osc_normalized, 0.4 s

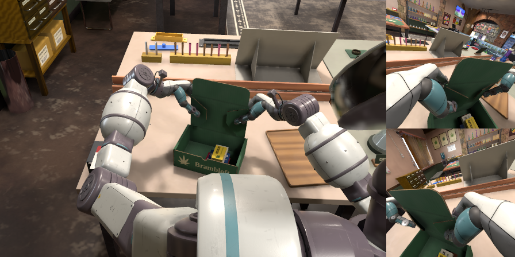R 800 80 954, 7 73 -68, 99 -14 -4, 3, tips 22 37 153, 30 60 154, 6 59 152. L 837 229 954, -33 -67 -67, -92 40 5, 15, tips 22 -37 153, 29 -73 154, 6 -73 152. Base. Camera -138 244 1686, 76 0 -65, 2 -100 3

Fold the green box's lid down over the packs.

[0.000, 0.000, 0.000, 0.000, 0.000, 0.000, 1.00, 0.000, 0.000, 0.000, 0.000, 0.000, 0.000, 0.000, 0.000, 0.000, 0.003, 0.016, 0.002, -0.005, 0.001, -0.014, 0.78, -0.001, -0.006, -0.001, 0.000, 0.000, 0.000, 0.000, 0.000, 0.000, 0.000, 0.000, 0.000]
